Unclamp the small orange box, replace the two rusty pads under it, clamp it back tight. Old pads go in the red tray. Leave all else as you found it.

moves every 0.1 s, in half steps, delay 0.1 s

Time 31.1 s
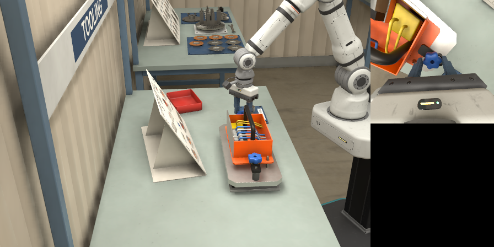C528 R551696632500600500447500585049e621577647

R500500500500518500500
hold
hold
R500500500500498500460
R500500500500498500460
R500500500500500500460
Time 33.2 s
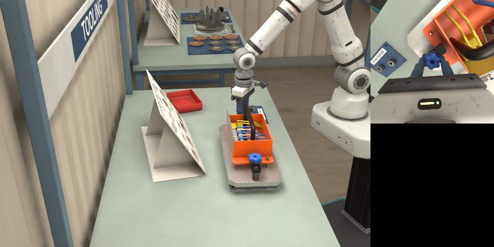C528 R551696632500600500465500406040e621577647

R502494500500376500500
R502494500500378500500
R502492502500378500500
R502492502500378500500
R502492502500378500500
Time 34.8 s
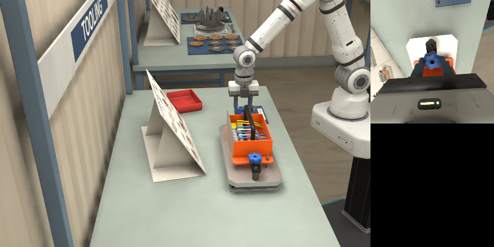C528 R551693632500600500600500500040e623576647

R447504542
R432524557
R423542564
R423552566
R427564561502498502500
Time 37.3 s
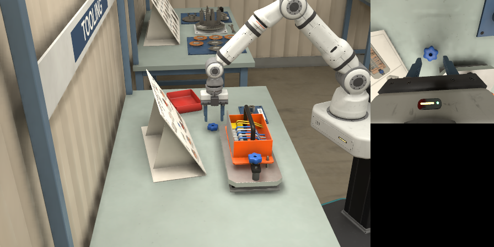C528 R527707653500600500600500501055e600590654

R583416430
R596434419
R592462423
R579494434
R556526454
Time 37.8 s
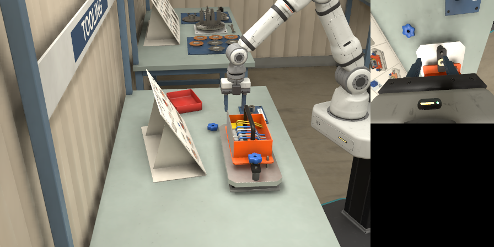C528 R548694635499600501600501501055e620577648

R528550476
R509552493
R500540500
R500518500
R502506500
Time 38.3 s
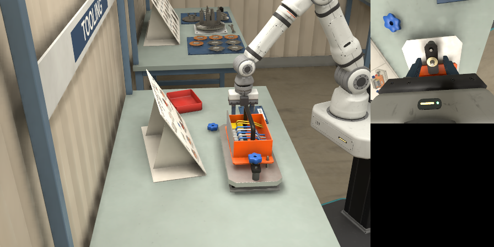C528 R551704632500600500600500501055e617579646

R500500500500498500500
hold
R500500500
hold
hold
R500500500500500500460
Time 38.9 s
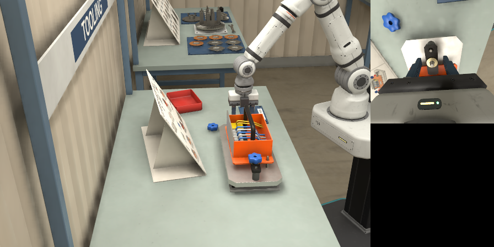C528 R551704632500600500600500502055e616579646

R500500500500500500460
R500500502500500500460
R500498502500500500460
R500498500500500500465
hold
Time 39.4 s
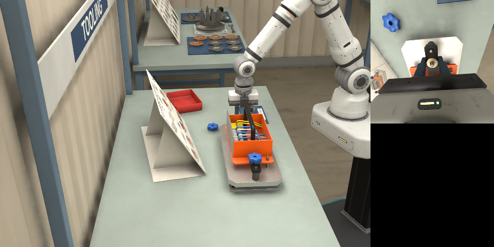C528 R551704632500600500600500502030e616579646

R500496500
R500488500
R500476500
R500462500
R500452502
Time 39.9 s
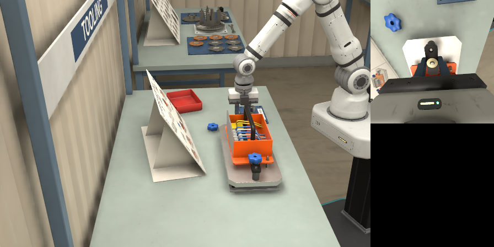C528 R551700632500600501600500502030e619578646

R500450504
R497458516
R494472532
R486488553
R481500569
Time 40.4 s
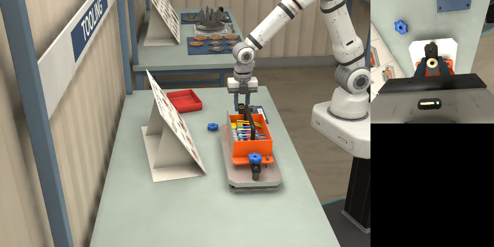C528 R550691638500600500600500502030e623576649

R478514577
R478526579
R480540573
R483554563
R486568549
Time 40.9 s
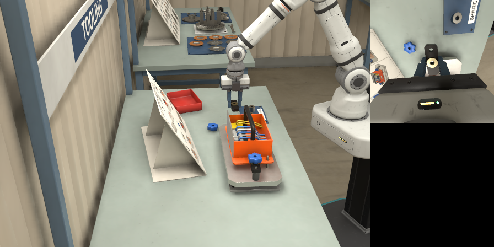C528 R545700656500600500600500502030e615579656

R489578535
R494578522
R497572512
R500560506
R500548502
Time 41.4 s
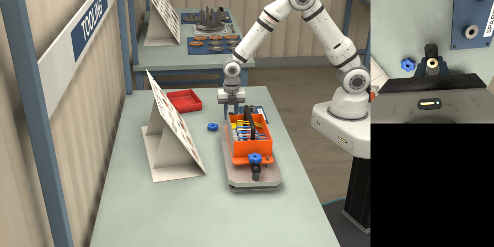C528 R543718662500600500600500502030e603588659

R500532500
R500520500
R502512500
hold
hold
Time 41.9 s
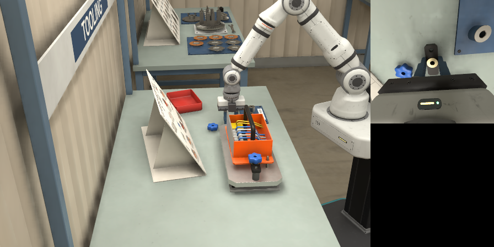C528 R543724662500600500600500502030e599590659

hold
R500500500500500500532
hold
hold
hold
hold
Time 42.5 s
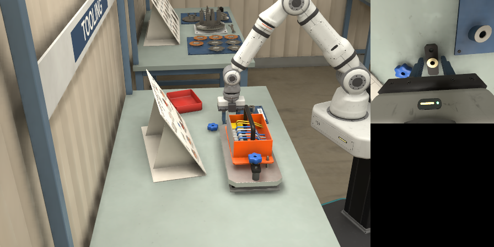C528 R543724662500600500600500502054e599590659

hold
R500496500
R500482500
R500462498500502500500
R500430496500512500500
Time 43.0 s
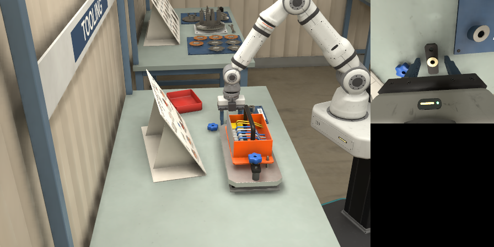C528 R543721662500600500600500502062e601589659

R501402492500526500500
R501378484500546500500
R504368470498564500500
R506368450498580500500
R507378430500592500500
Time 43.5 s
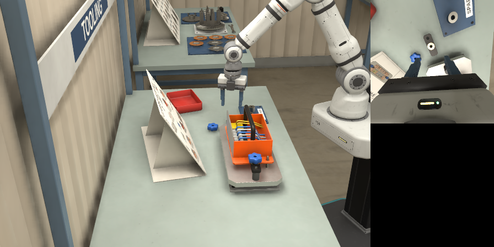C528 R544692656500600500591500459062e619577656

R509396408500602498500
R510414394498608498500
R509436384498612500500
R509456380500612500500
R511474376498612500500
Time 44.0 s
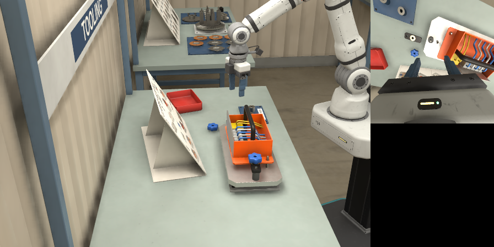C528 R546671630500600501523501403062e629573648

R509486376498612500500
R509496374498614500500
R510502372498614500500
R512508369498614500500
R512512367498612500500
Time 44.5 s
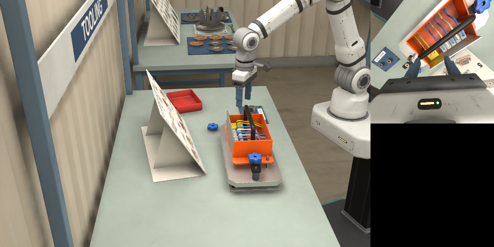C528 R549670599500600501432500427062e627576637

R512520361498608500500
R511528358498602500500
R511540360498592500500
R510552370498582500500
R510574394498564500500
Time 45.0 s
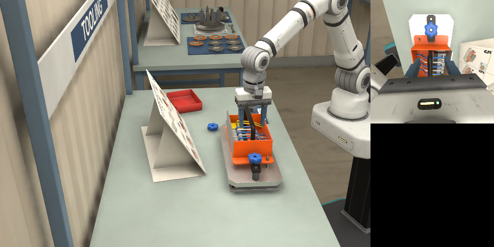C528 R552678565500600501400500502062e619585619

R506588424498546502500
R503584462498526502500
R499570486
R500546500
R500528500
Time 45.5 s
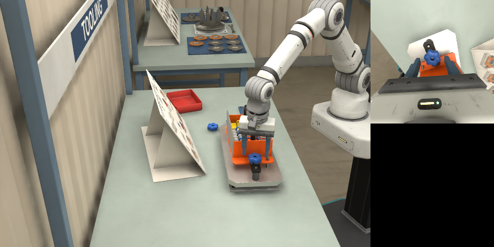C528 R553696554500600500403500524062e614593610

R500512500
hold
R500500502
hold
hold
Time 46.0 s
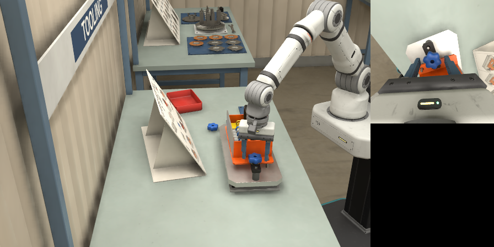C528 R553697554500600500403500524062e614593610

hold
R500502500500500500460
R500504500500500500460
R500504500500500500460
R500500500500500500460
R502498502500500500460
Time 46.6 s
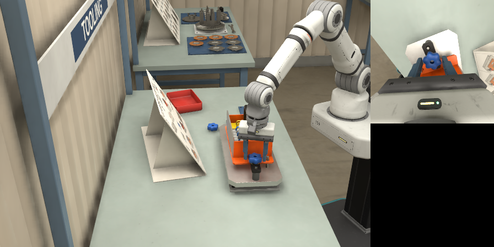C528 R553698554500600500403500524041e613594610

R502498502500500500460
hold
R500498502500492500500
R500498502500454500500
R500498502500410500500
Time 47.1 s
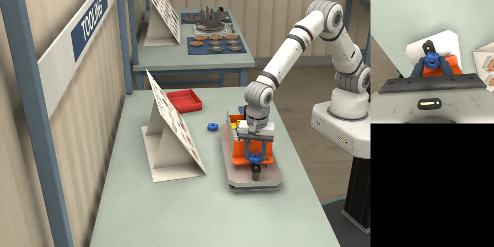C528 R553698554500600500401500513040e613593610

R500498502500384500500
R500498502500380500500
R502498502500380500500
R502498502500378500500
R502498502500378500500
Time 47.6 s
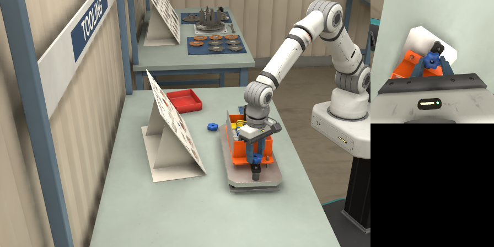C528 R553698554500600500437500423040e613593610

R502498502500378500500
R502498502500378500500
R502498502500378502500
R502498502500378502500
R502498502500378502500
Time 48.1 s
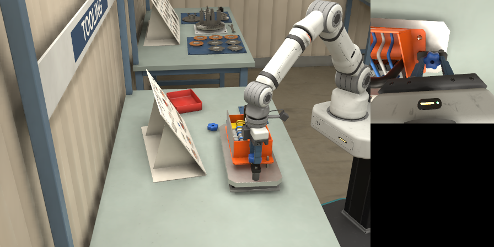C528 R553698554500600500535500406040e613594610

R502498502500378500500
R502498502500378500500
R502498502500378502500
R502498502500378502500
R502498502500378502500
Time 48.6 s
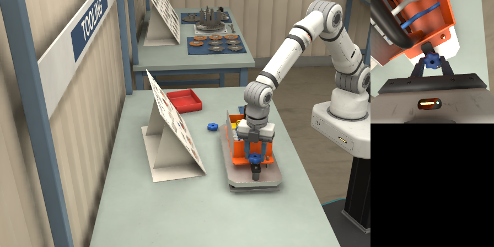C528 R553698554501600500599499484040e613594610

R502498502500378502500
R500498502500380502500
R500498502500380502500
R500498502500378502500
R500498502500378502500
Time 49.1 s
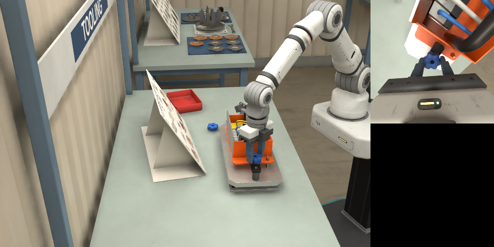C528 R553698554501600500564499577040e613594610

R500498502500378502500
R500498502500378502500
R500498502500378502500
R500498502500386500500
R500498502500426500500
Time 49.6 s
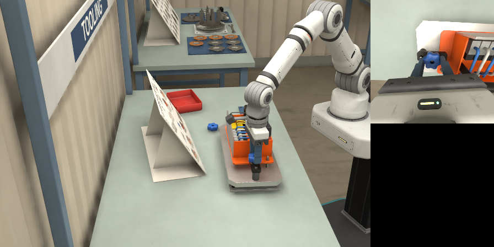C528 R553698554500600501467500594040e613594609

R500498502498468500500
hold
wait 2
R500498502500502500514
R500498502500502500509
hold
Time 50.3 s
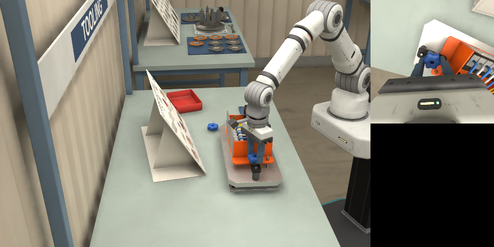C528 R553698554500600501454500589040e613594610

hold
hold
hold
R502500500500526500500
R502500500498572500500
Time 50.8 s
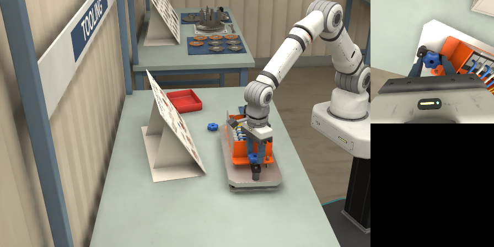C528 R553697555500600501459500591049e613594610

R500500500498612500500
R500500500500626500500
R500500500500628500500
R500500498500628500500
R500498500500628500500
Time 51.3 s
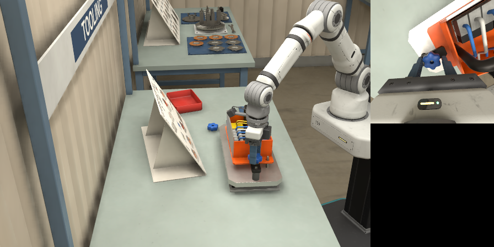C528 R553698555500600500557500582049e613593610

R500498500500628500500
R500500500500628500500
R500500500500628500500
R500500500500628498500
R502500500500628498500
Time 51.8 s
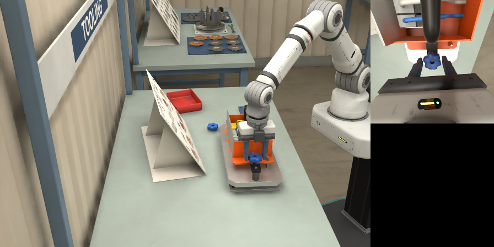C528 R553697555500600500599500485049e613593610

R502500500500628500500
R500498500500628500500
R500498500500628500500
R500500502500628500500
R500500500500628500500
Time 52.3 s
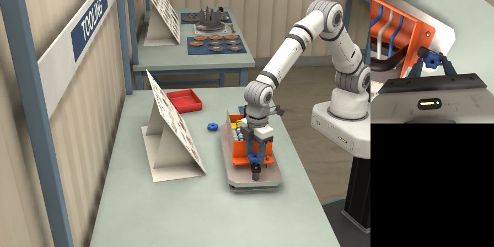C528 R553697555500600500531500405049e613593610

R500500500500628500500
R500500500498628500500
R500500500498628500500
R500498500500628500500
R500498500500628500500
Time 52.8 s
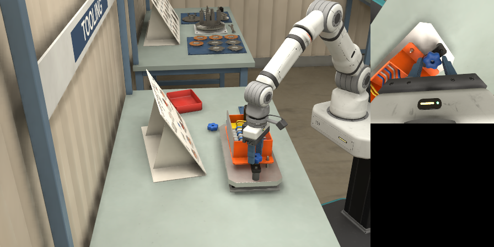C528 R553697555500600500429500430049e613593610

R502500500500628500500
R502500500500628500500
R500500500500628500500
R500500500500628500500
R500498500500602500500
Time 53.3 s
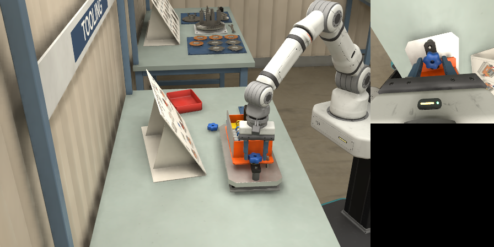C528 R553698554500600500405500532049e613594610

R500498500500556500500
hold
hold
hold
R502500502500498500460
R502500502500500500460
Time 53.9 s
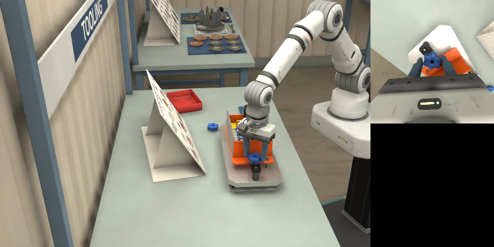C528 R553697555500600500416500554049e613593610

R500500500500500500460
R500498500500500500460
R500500500500500500460
hold
R500500500500492500500
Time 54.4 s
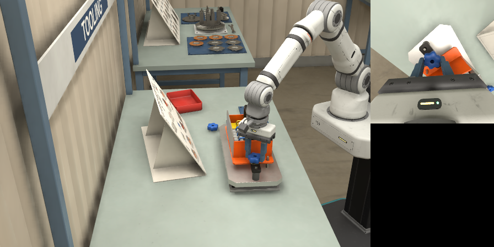C528 R553697555500600500416500554040e613593610

R500500500500450500500
R500500500500404500500
R500498500500378500500
R500498498500374500500
R500498498500372500500
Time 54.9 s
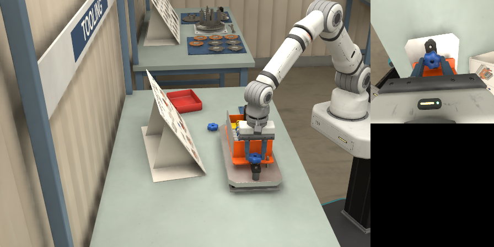C528 R553697555500600500402500482040e613593610

R502498498500372500500
R502498498500372500500
R502498500500372500500
R502498500500370500500
R504498500500370500500
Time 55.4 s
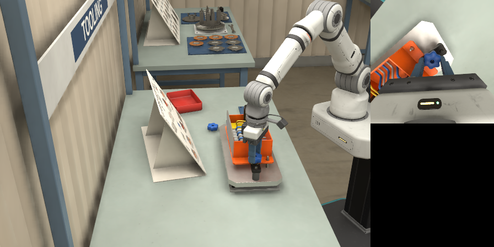C528 R552697555500600500472500404040e613594610

R504498500500372500500
R504498502500372500500
R504500502500372500500
R504500502500372500500
R504500502500372500500
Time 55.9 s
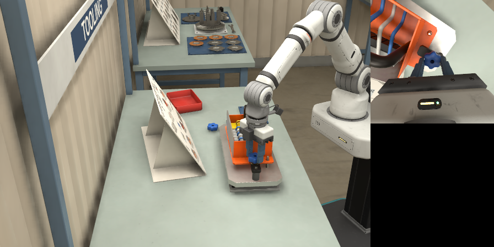C528 R553697554500600500574500432040e613594610

R502500504500372500500
R502500504500372500500
R502500504500372500500
R502500504500372500500
R500500504500372500500
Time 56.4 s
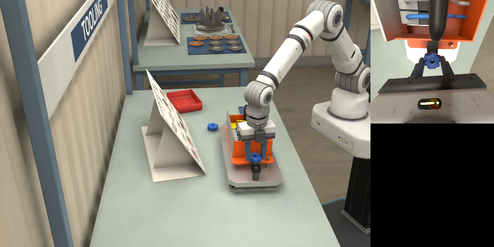C528 R553697554500600500594500535040e613594610

R500500504500372500500
R500500504500372500500
R500500504500370500500
R498500504500370500500
R498500502500372500500
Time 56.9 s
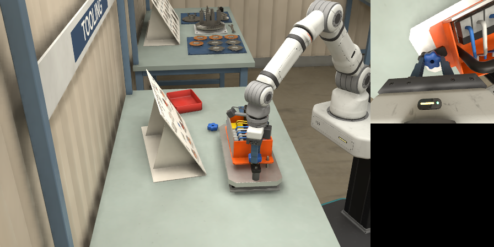C528 R553697554500600500509500600040e613593610

R498500502500380502500
R498500502500422502500
R498500500500466500500
hold
hold
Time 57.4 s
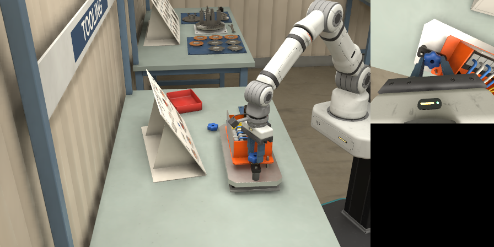C528 R553697555500600500454500589040e613593610

hold
R498500500500500500514
R498500500500502500510
hold
hold
R502498500500526502500
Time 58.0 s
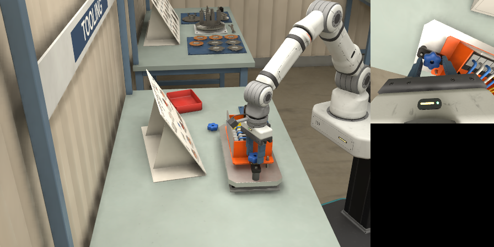C528 R553697555500600500454500589050e613594610

R502498500500572502500
R502498500500610500500
R500500502500626500500
R498502502500628500500
R500500500500628500500
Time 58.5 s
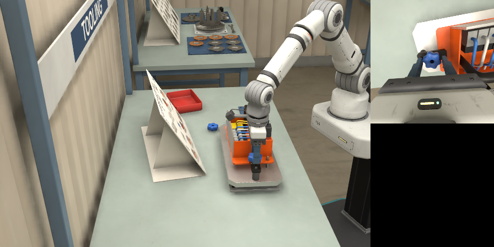C528 R553697555500600500527500596050e614593610

R500498500498628500500
R500500500500628500500
R500500500500628500500
R502500498500628500500
R502498500500628500500
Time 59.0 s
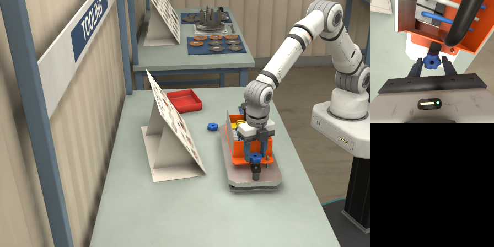C528 R553697554500600500598500519050e614593610

R500498502500628500500
R498500500498628500500
R500502500498628500500
R502500500500628500500
R500498500500628498500
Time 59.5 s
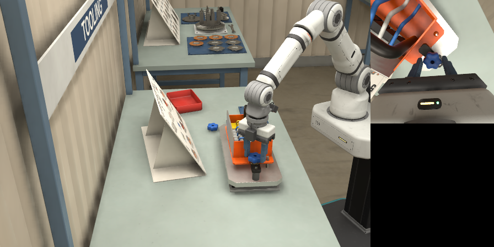C528 R553697555500600500561500420050e614593610

R500498500500628500500
R500500502500630500500
R502500500500628500500
R500500500498628500500
R500500500498628500500
